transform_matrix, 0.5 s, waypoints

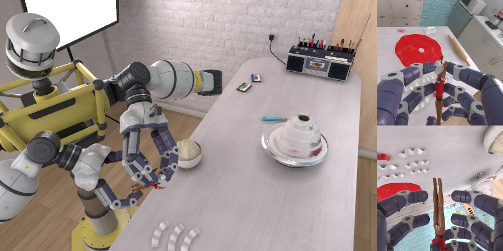R 700 121 252, 44 64 -63, -58 74 34, 49, tips 30 -38 211, 29 37 211, -29 37 210, -29 -37 211. L 782 143 358, 74 -29 -61, -6 -93 36, 20, tips 30 22 233, 29 -23 234, -29 -22 234, -29 20 234. Camera 1325 -68 1004, -66 42 -62, 59 81 -7
right matrix: -0.686 -0.578 0.442 0.700 -0.211 0.740 0.639 0.121 -0.697 0.345 -0.629 0.252; gripper: 0.049; thumb: 0.030 -0.038 0.211; index: 0.029 0.037 0.211; middle: -0.029 0.037 0.210; ring: -0.029 -0.037 0.211
left matrix: 0.674 -0.064 0.736 0.782 0.229 -0.929 -0.290 0.143 0.702 0.364 -0.612 0.358; gripper: 0.020; thumb: 0.030 0.022 0.233; index: 0.029 -0.023 0.234; middle: -0.029 -0.022 0.234; ring: -0.029 0.020 0.234

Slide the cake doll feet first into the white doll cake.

right matrix: -0.686 -0.578 0.442 0.686 -0.211 0.740 0.639 0.102 -0.697 0.345 -0.629 0.272; gripper: 0.048; index: 0.029 0.037 0.210
left matrix: 0.675 -0.063 0.735 0.778 0.230 -0.929 -0.290 0.146 0.702 0.365 -0.612 0.361; gripper: 0.005; thumb: 0.030 0.005 0.227; index: 0.029 0.004 0.222; middle: -0.029 0.004 0.223; ring: -0.029 -0.007 0.222
